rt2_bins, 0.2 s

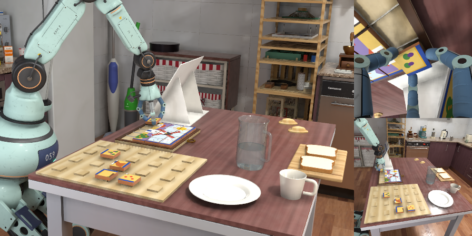R 358 268 42, 12 15 -98, -36 93 10, 52, tips 0 -35 146, 27 16 146, -30 17 146. Base. Camera 852 -1445 527, -22 94 -26, 97 23 4

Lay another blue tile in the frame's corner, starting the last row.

0 128 128 124 128 128 128 189 128 128 128 128 128 128 128 128 128 128 128 128
